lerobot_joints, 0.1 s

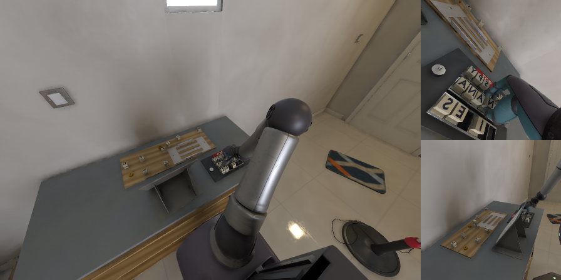R joints 64 41 21 118 -45 -16 -9, 436 -284 797, 7 -20 -98, 100 1 7, 18, tips 15 30 124, 24 62 126, 6 63 125, -10 43 56, -22 42 51. Torso joints 628. Base. Head -31 44. Camera 11 110 1517, 61 -36 -70, -51 -86 0
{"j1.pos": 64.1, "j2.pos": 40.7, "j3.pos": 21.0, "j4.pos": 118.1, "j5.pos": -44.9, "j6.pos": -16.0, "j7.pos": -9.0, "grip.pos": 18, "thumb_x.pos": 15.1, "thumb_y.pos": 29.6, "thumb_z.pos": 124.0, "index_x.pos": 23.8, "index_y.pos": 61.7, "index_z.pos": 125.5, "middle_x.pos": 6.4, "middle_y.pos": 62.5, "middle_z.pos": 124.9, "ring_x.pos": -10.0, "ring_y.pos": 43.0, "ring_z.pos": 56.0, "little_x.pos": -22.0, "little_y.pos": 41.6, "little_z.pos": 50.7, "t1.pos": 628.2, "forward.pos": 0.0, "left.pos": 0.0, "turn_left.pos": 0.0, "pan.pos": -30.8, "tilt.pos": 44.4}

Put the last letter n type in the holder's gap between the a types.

{"j1.pos": 63.4, "j2.pos": 41.9, "j3.pos": 19.7, "j4.pos": 118.1, "j5.pos": -44.0, "j6.pos": -17.9, "j7.pos": -10.0, "grip.pos": 3, "thumb_x.pos": 17.1, "thumb_y.pos": 42.1, "thumb_z.pos": 120.4, "index_x.pos": 23.3, "index_y.pos": 54.8, "index_z.pos": 123.4, "middle_x.pos": 6.2, "middle_y.pos": 58.1, "middle_z.pos": 123.4, "ring_x.pos": -10.2, "ring_y.pos": 42.8, "ring_z.pos": 55.8, "little_x.pos": -21.7, "little_y.pos": 41.5, "little_z.pos": 50.6, "t1.pos": 628.2, "forward.pos": 0.0, "left.pos": 0.2, "turn_left.pos": 0.0, "pan.pos": -30.7, "tilt.pos": 44.4}
